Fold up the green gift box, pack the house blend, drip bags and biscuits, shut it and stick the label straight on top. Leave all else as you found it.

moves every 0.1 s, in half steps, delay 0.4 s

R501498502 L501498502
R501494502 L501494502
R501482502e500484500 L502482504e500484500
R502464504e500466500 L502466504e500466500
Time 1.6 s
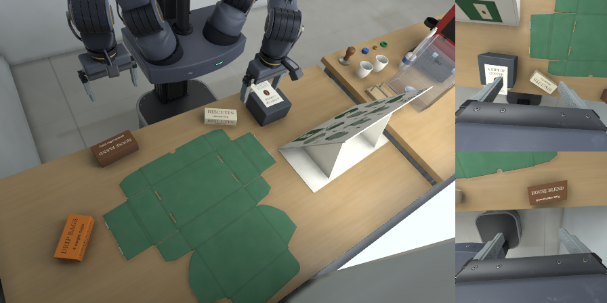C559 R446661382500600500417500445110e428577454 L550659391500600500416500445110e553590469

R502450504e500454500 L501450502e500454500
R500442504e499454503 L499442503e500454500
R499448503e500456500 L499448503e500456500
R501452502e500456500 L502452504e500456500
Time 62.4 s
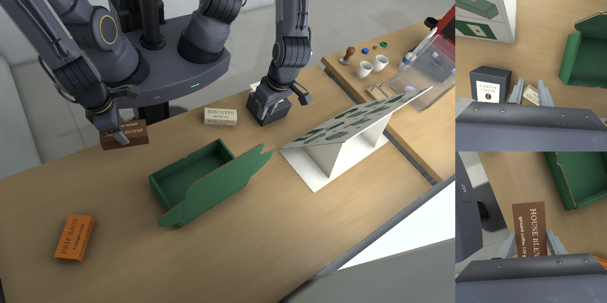C559 R458674356523597505522500402057e404556381 L555664376500600500420500440026e546556436

R566500487500538500500
R564500488499538498500
R564500488499540498500
R564500488500540500500
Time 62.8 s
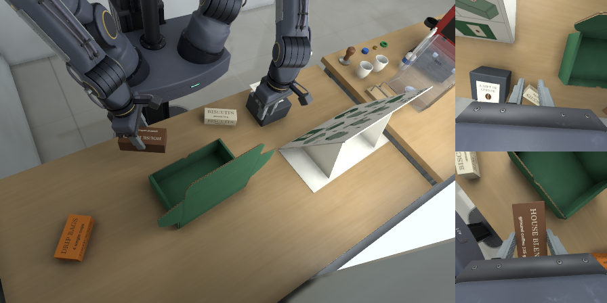C559 R472674353524597499494500400057e410558372 L555664376500600500420500440026e546556436

R562500488500538500500
R566498487500540500500
R564498488499540498500
R564498488499540498500
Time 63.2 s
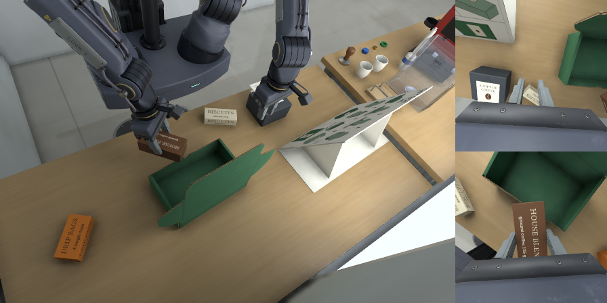C559 R485675351523597492467500405057e422559367 L555664376500600500420500440026e546556437

R562500488500538500500
R562500488500538500500
R562500488498536501500
R569498488497530499500
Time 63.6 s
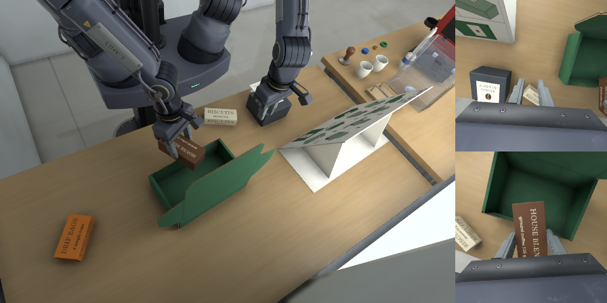C559 R499675348520597486442500418057e436560365 L555664376500600500420500440026e546556437

R573500488499522498500
R567500489499514498500
R553500491
R529498496
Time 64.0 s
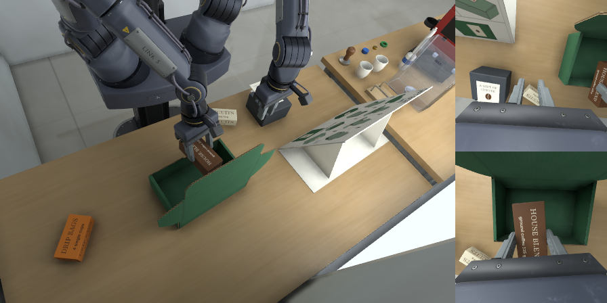C559 R513676345515597481424499435057e450562365 L555664376500600500420500440026e546556437

hold
hold
hold
R497540499500502500500
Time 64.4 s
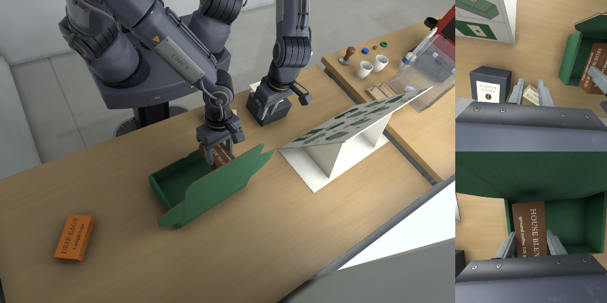C559 R524676343514597480420500440057e459566364 L555664376500600500420500440026e546556437

R497582497500504500500
R496598500
R498580501500502500500
R496556502
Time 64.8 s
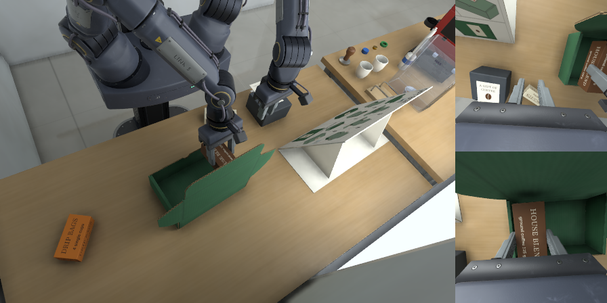C559 R524678343515597480419500441057e460567364 L555664376500600500420500440026e546556437

R498536501500500500510
R498518501500500500505
hold
hold
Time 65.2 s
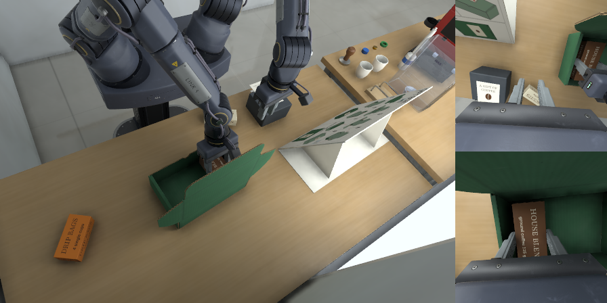C559 R524696343513597480418500442057e472575362 L555664376500600500420500440026e546556437

hold
hold
hold
hold
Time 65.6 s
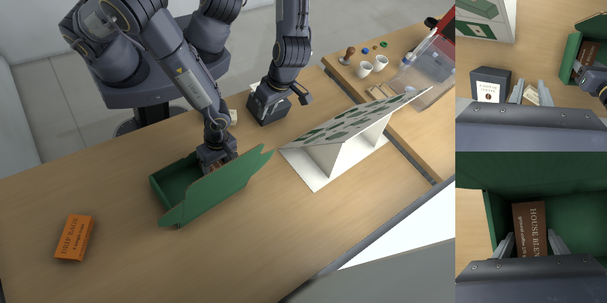C559 R524699343513597480418500442067e473576362 L555664376500600500420500440026e546556437

hold
hold
hold
R499452503
R496408500e435456500
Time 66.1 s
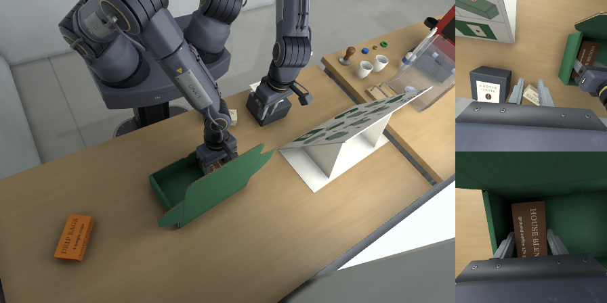C559 R524698343513597480418500442062e473576362 L555664376500600500420500440026e546556437

R478390490
R457406475500502500518
R432438459503508501500
R413468448507516501500
R403488441507520501500
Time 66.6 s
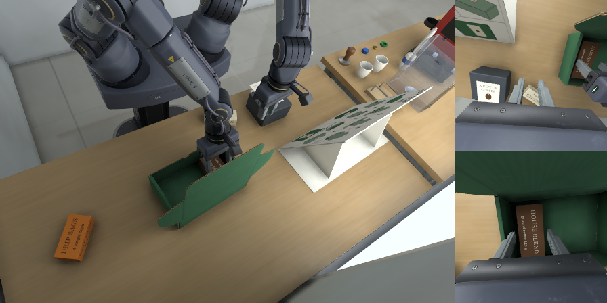C559 R522684342514597480418500442062e462569362 L555664376500600500420499440026e546556437

R400492440507522501500
R399494443508524503500
R399494441508524503500
R399494441508524503500
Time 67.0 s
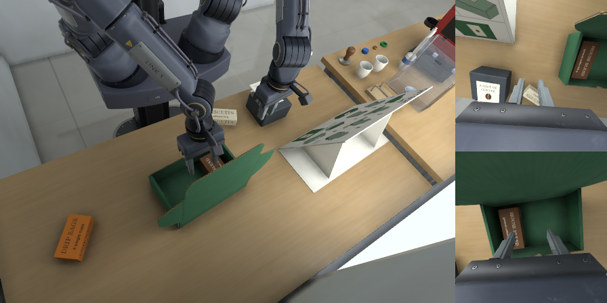C559 R506675332511598482413501450074e446564361 L555664376500600500420500440026e546556437

R400492440508524503500
R403492441507522501500
R401494442507522501500
R398498444508524503500e456514488
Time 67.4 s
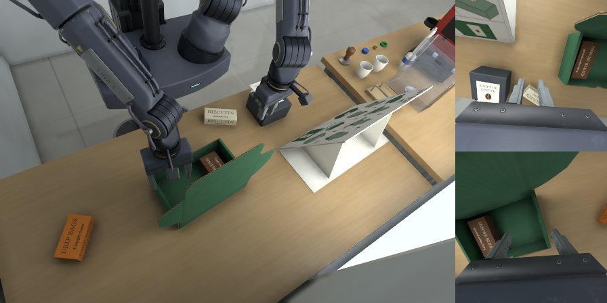C559 R486674319507599486406502466080e433563359 L555664376500600500420500440026e546556437

R397500446508524503500
R394506450508524503500
R396510455508522503500
R398516459508522503500
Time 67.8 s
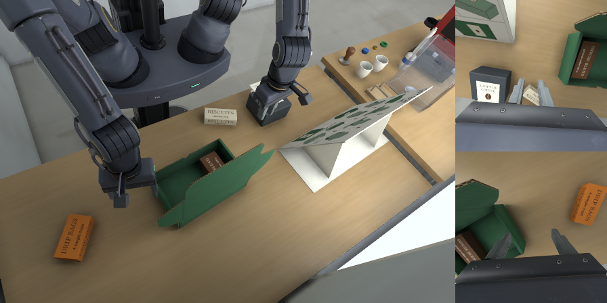C559 R466673306504600491402502481080e424565358 L555664376500600500420500440026e546556437

R401516462507522501500
R420512471505518502500
R440508478503514503500
R469504489
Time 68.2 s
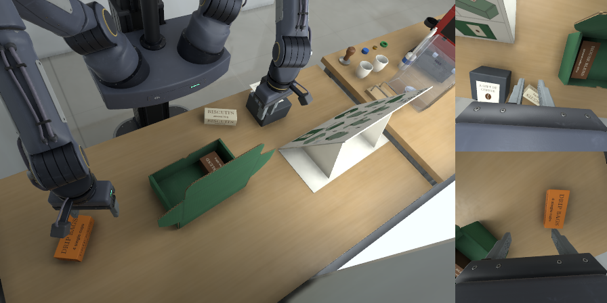C559 R444676296501600497400501498080e417569354 L555664376500600500420500440026e546556437

hold
R501498502500500500500
hold
hold
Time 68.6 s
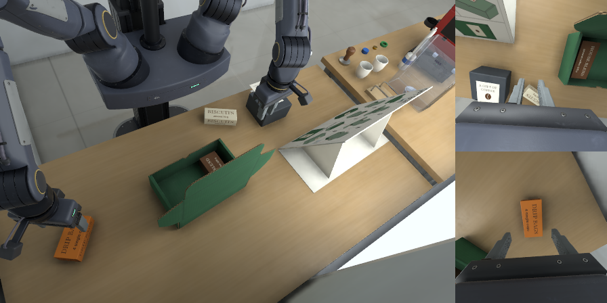C559 R431678291500600500400500508080e414572351 L555664376500600500420500440026e546556437

hold
hold
hold
R502496504
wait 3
R501526502
R501554502
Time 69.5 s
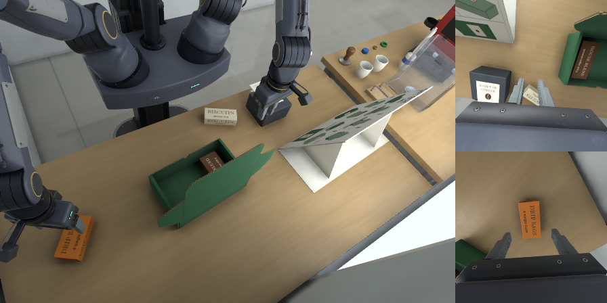C559 R431678291500600500400500508080e414572351 L555664376500600500420500440026e546556437

R501570502
R500566500
R499562503
R499556503
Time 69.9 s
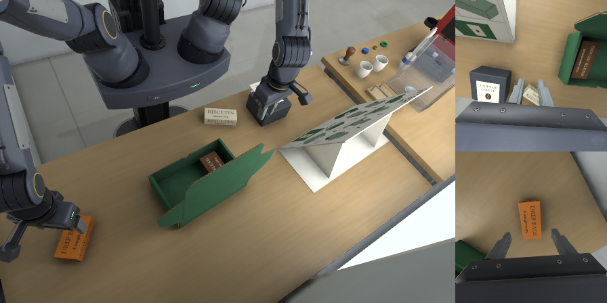C559 R432683291500600500400500508080e415575349 L555664376500600500420500440026e546556437

R501542502
R501526502500498500500
R501510502
hold
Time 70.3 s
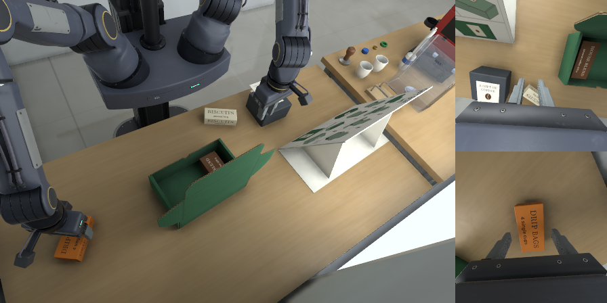C559 R432696291500600500400500508080e416581343 L555664376500600500420500440026e546556437

hold
R501498502497500499493
hold
R499498503500500500500
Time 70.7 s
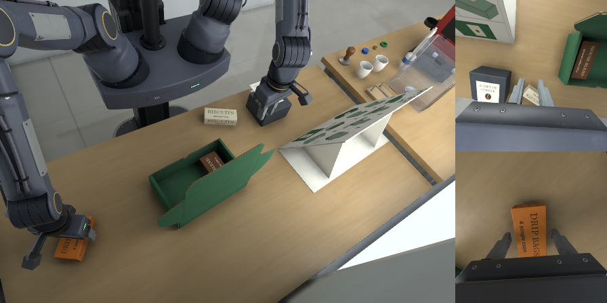C559 R432700291500600501400500507080e416584341 L555664376500600500420500440026e546556437

hold
R501498502500500500493
hold
R501496502500500500493
hold
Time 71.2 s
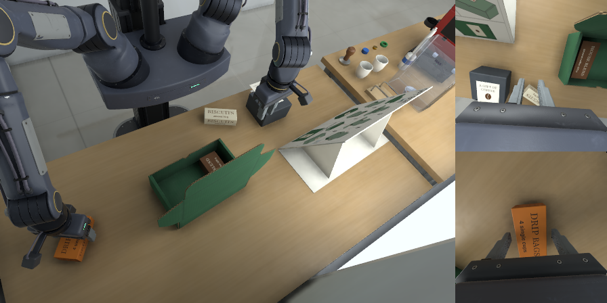C559 R432700291500600500400500507073e416583341 L555664376500600500420500440026e546556437

R501498502500500500493
hold
R501500502500500500493
hold
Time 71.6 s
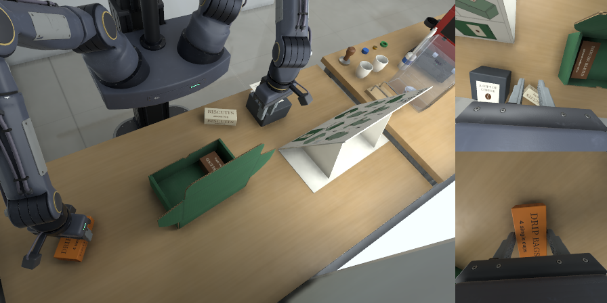C559 R432700291500600500400500507061e416583341 L555664376500600500420500440026e546556437

R499500503500500500493
hold
hold
hold
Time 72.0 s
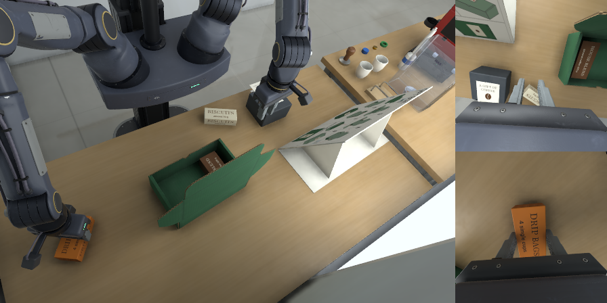C559 R432700291500600500400500507055e416583341 L555664376500600500420500440026e546556437

R499454503
R502410504
R515388509498492501500
R531400517500482500500e496452545
R556426530500476500500e504462535
R580456544500474500500e515472524
R594482551500474500500
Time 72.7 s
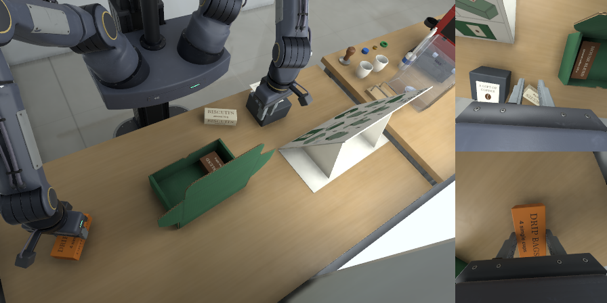C559 R432689291500600500400500507055e415575348 L555664376500600500420500440026e546556437

R597494554500474500500
R599500553500474500500
R599500553502474499500
R599500553502474499500
